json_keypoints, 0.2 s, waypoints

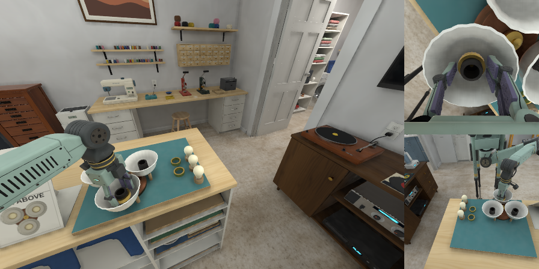R 611 140 100, 0 -1 -100, 87 -49 0, 57. Base. Camera 240 -30 529, 79 -29 -54, -34 -94 0
{"arm": {"points": [610.9, 140.8, 219.9, 577.4, 158.6, 99.8, 643.9, 120.8, 100.0]}, "base": [0.0, 0.0, 0.000]}

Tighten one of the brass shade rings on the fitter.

{"arm": {"points": [610.5, 140.6, 220.3, 582.9, 155.3, 100.2, 638.2, 123.8, 100.4]}, "base": [0.0, 0.1, 0.000]}
